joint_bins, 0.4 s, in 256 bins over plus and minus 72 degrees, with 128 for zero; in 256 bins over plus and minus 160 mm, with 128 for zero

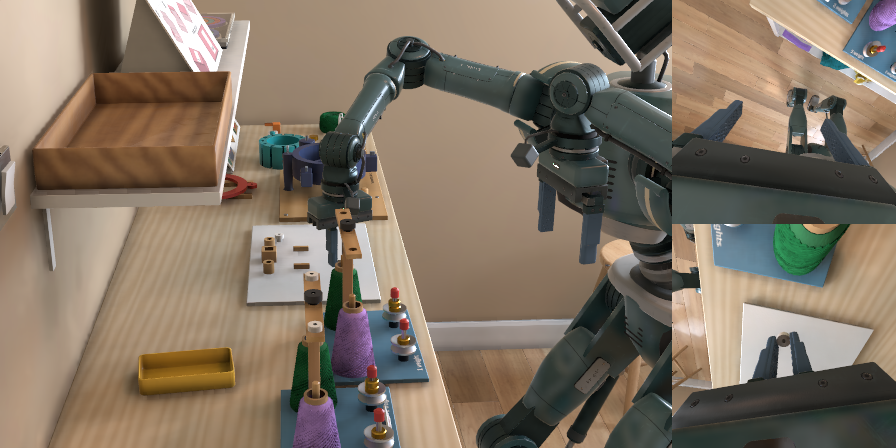R joints 107 41 -121 97 -79 69 128, 485 -219 84, 1 0 -100, 98 20 1, 18. L joints 127 71 -92 125 -61 109 -122, 307 286 301, 0 0 -100, 0 -100 0, 110. Torso joints 338. Base. Camera 964 1445 830, -25 -90 -36, -96 27 0

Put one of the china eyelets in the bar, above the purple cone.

144 124 135 125 143 145 125 23 128 128 128 128 128 128 128 255 128 128 128 128
